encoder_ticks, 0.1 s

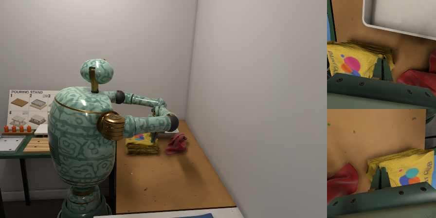R joints 94 8 -98 77 -110 95 156, 475 20 99, -18 9 -98, -87 45 20, 3. L joints 88 19 -86 67 127 -120 -30, 547 142 96, -20 8 -98, 85 -47 -21, 3. Torso joints 301. Base. Camera -396 -1235 878, 56 75 -34, 81 -58 7
3117,2138,937,2926,798,3133,3825,3,3044,2267,1071,2806,3491,679,1704,3,301,0,0,2048

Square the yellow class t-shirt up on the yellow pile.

3112,2136,940,2896,815,3139,3792,5,3047,2245,1068,2764,3502,664,1695,5,301,0,0,2048
